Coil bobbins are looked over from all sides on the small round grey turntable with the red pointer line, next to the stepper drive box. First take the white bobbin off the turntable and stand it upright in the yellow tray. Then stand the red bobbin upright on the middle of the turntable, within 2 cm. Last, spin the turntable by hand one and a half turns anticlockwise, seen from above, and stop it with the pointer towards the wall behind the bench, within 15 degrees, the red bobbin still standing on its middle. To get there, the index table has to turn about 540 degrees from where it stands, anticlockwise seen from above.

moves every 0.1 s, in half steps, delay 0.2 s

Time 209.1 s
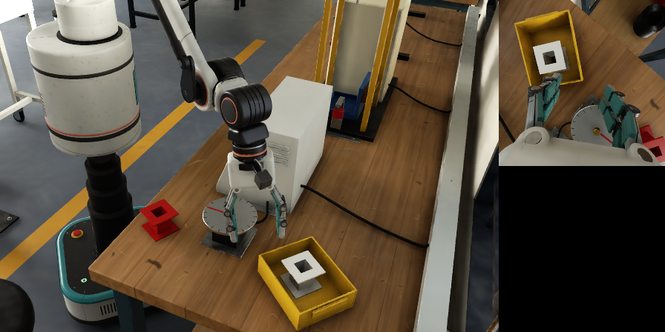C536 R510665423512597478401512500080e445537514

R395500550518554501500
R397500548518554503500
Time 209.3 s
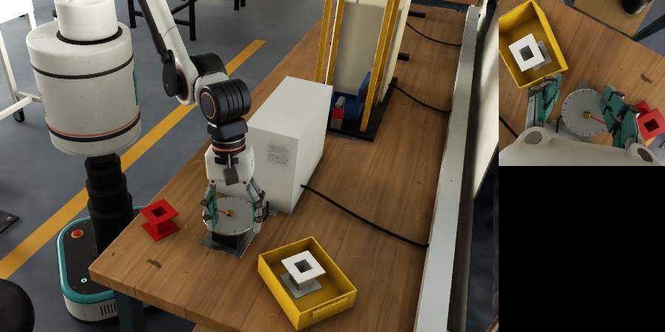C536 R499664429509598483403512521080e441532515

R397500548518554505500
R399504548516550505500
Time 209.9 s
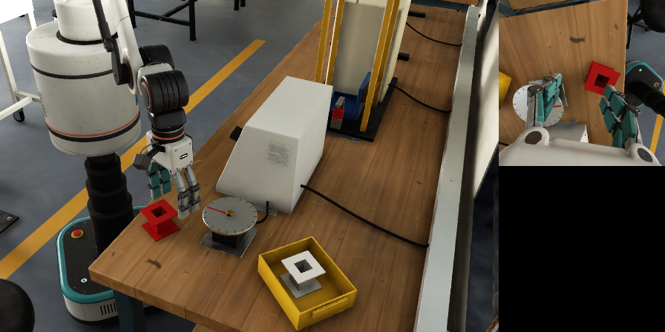C536 R467666444501600498430503572080e429522516

R486504507502500502500
hold
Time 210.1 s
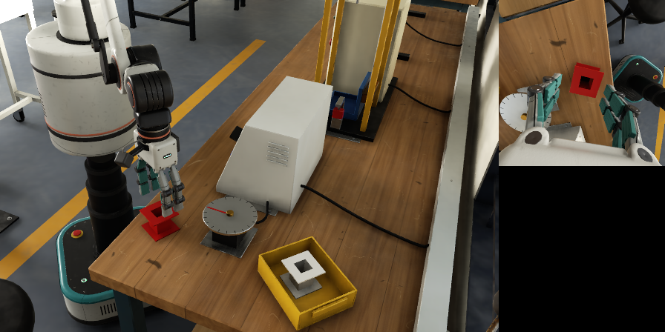C536 R460667447500600499436501577080e426522515

R498498502
hold
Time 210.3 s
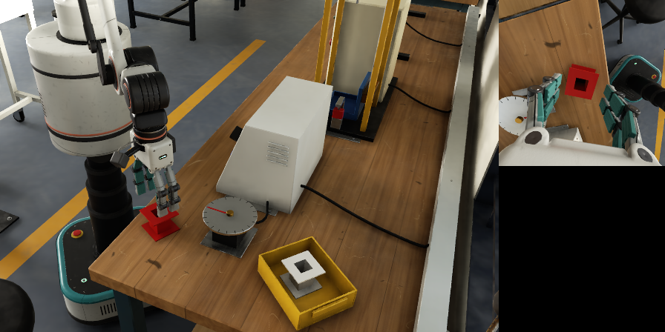C536 R459668448500600500436500577080e426522515

R498500502
R498510500
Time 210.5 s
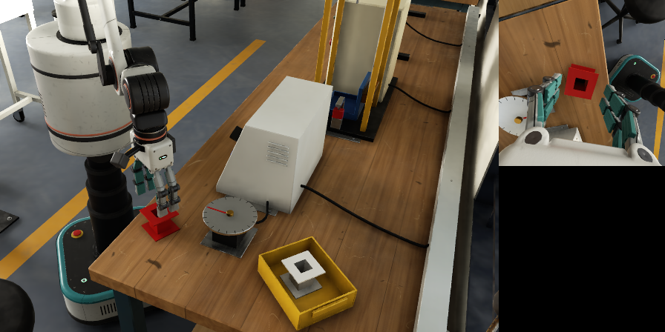C536 R459668448500600500436500577080e426522515

R500522498
R500536498
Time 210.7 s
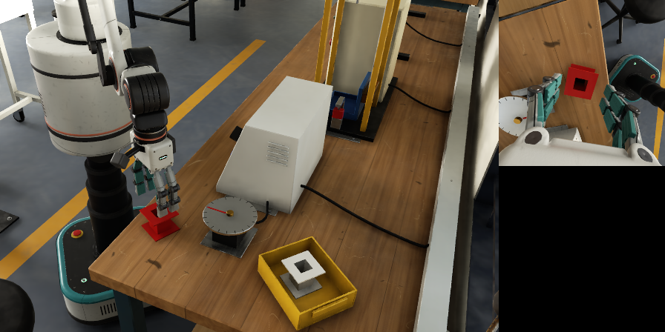C536 R459669448500600500436500577080e426522515

R500544500
R498536500
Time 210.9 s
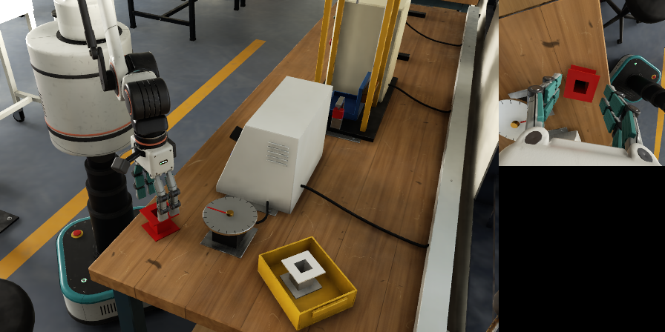C536 R459672448499600500436500577080e427524513

R498520500500500500481
R498506502
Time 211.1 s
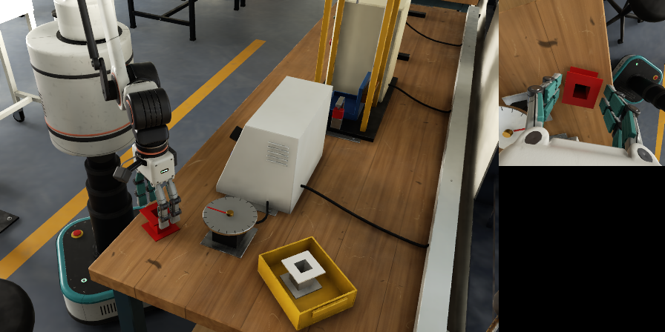C536 R459678448499600500436500577080e428528511

hold
R498498502
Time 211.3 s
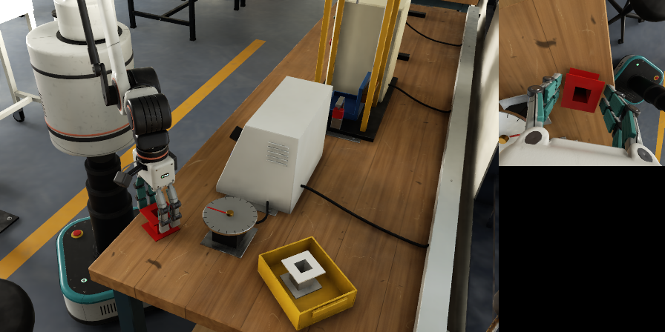C536 R459680448499600500436500577080e429530509

hold
R498498500500500500497
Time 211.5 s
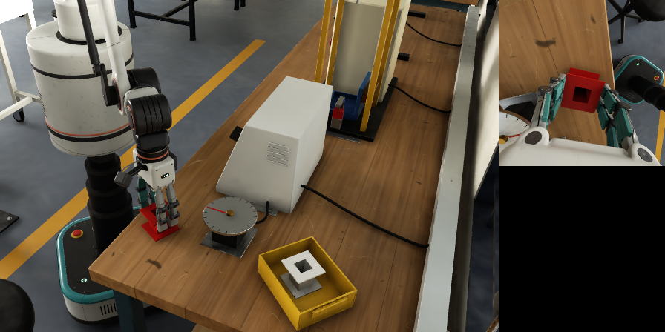C536 R459680448499600500436500577063e429530509

R498496500
R500488500500502498500
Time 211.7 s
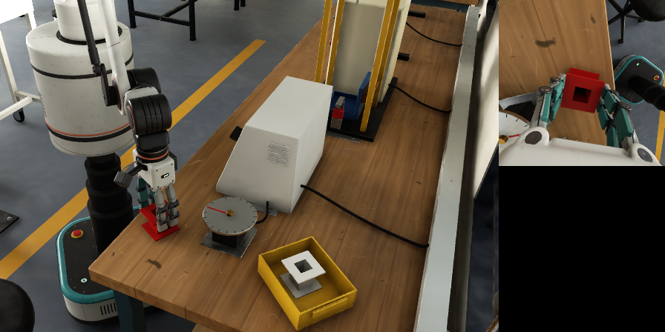C536 R459680448499600500436500577063e429530509

R504476502500508498500
R516454501500520500500
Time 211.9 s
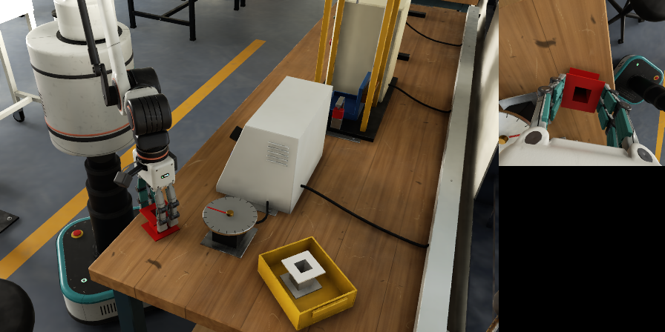C536 R459679448499600500436500577063e429530509

R528434498500532500500
R542426496500544500500
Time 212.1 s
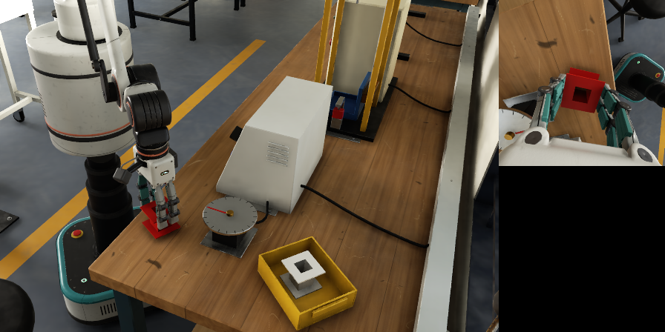C536 R460676448500600500440500580063e428528510

R552426495500554500500
R562438492498558500500
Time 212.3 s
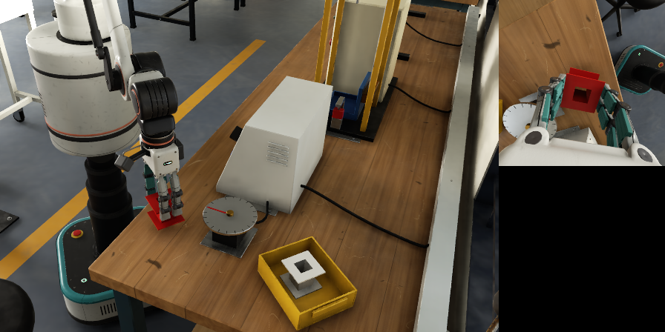C536 R464668447500600500452500587063e428524514

R572456492498558500500
R580478489500556500500
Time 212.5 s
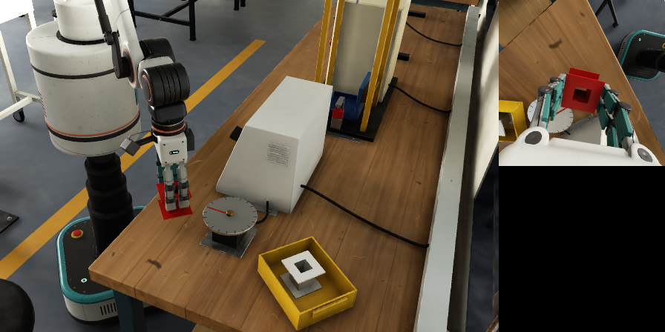C536 R470661446499600501472499596063e429521517

R582494489500556498500
R580502491498554498500
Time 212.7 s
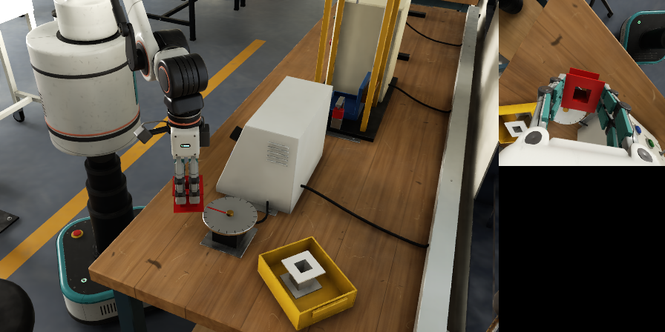C536 R479657445499600500493500600063e431520519

R572502492498550498500
R554500495500538498500
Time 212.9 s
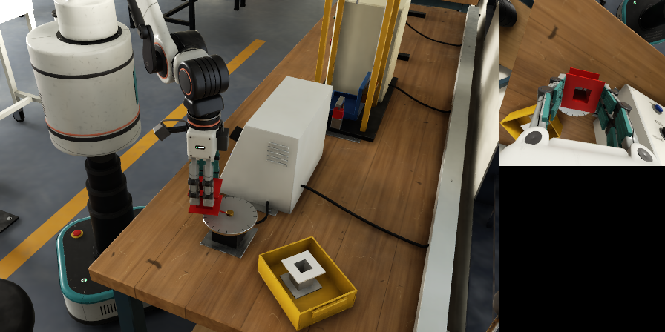C536 R488657444499600501515500599063e436523519

R532500496500524498500
R514498499
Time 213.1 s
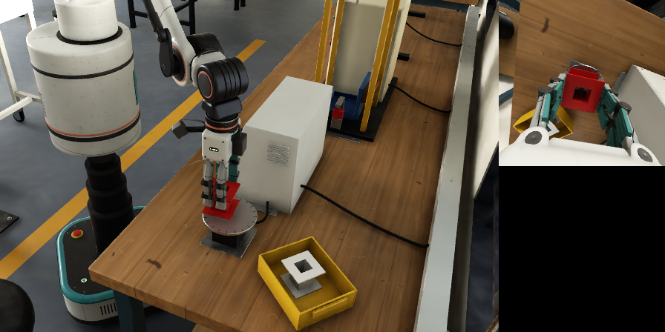C536 R496658443499600500532500595063e439526519

hold
R496496502500500500500
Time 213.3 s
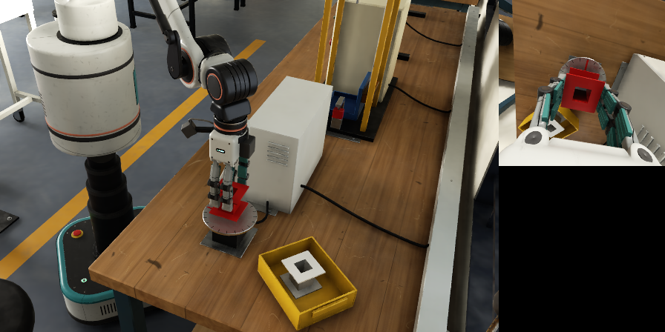C536 R499658442499600500539500592063e441528519

R496498500
hold
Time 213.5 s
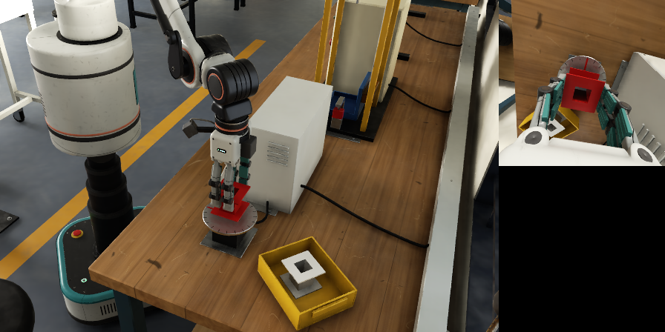C536 R499658442500600500539500592063e442528519

R498506500
R496514502
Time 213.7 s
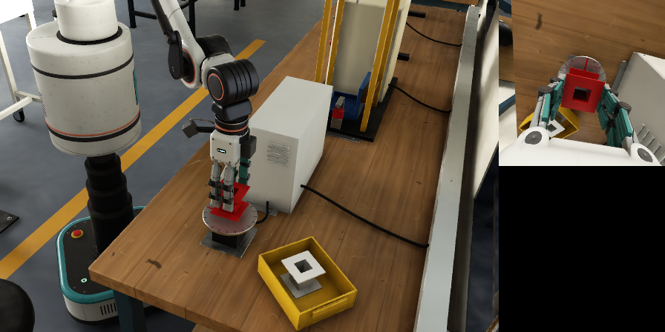C536 R499658442499600500539500592063e442528519

R496516502
R498512502
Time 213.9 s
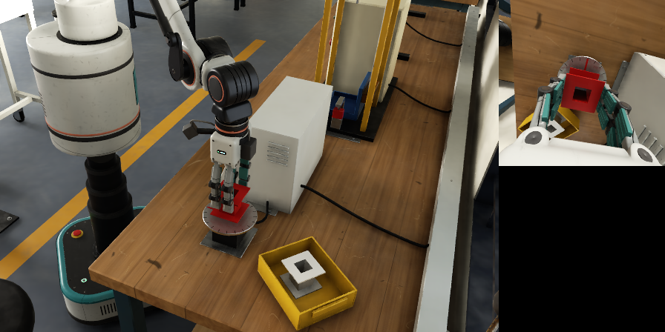C536 R499659442499600500539500592063e442529518

R498506500
R498502500500500500525
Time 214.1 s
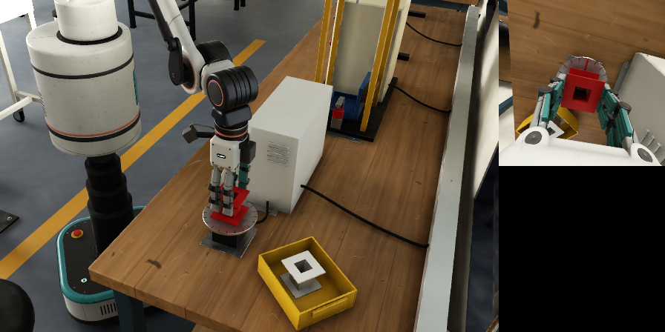C536 R499661442499600500539500592063e442530518

hold
hold
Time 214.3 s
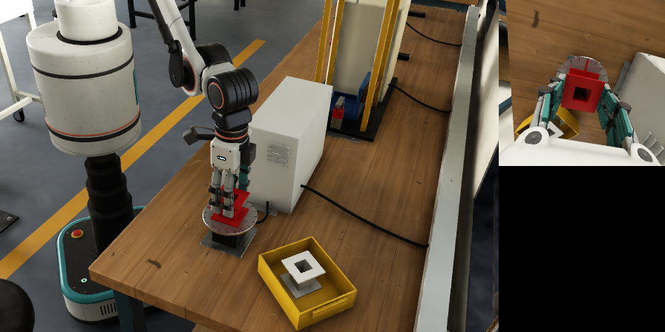C536 R499662442499600500539500592063e443531517

hold
hold
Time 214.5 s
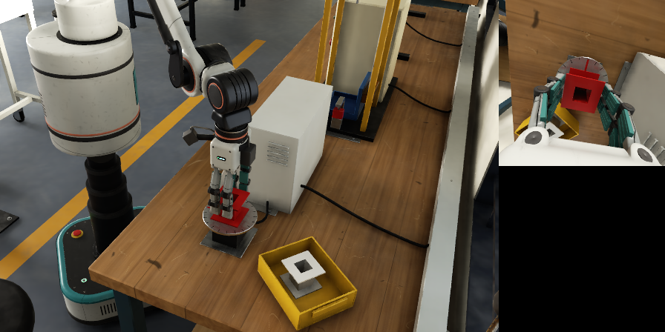C536 R499663442499600500539500592080e443531517

hold
R496498502
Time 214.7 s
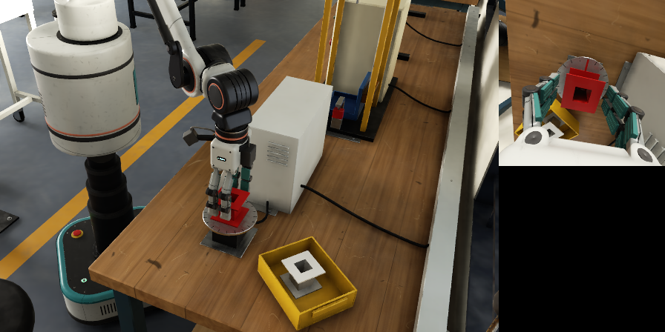C536 R499663442499600500539500592088e443531517

R498510502
R498524500
R500534500
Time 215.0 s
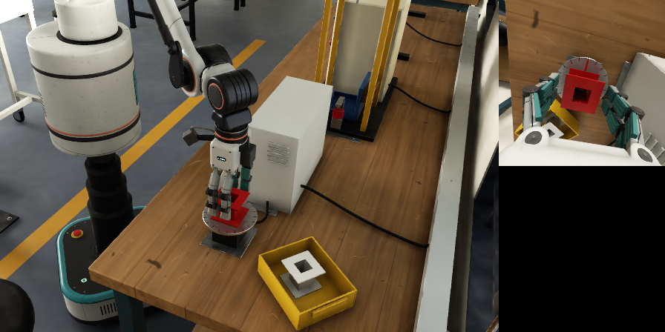C536 R499663442499600500539500592088e443531517

R498536500
R498526500
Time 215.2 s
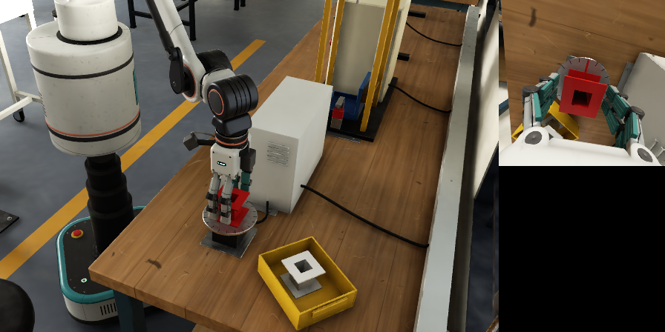C536 R499667442499600500539500592088e444533516

R498514500500496498500
R498504502500472498500
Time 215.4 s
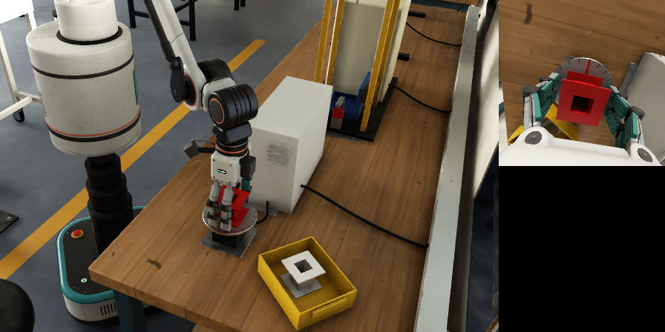C536 R499671442499600500539500592088e445536515

R498504502500444500500
R498504502500418500500
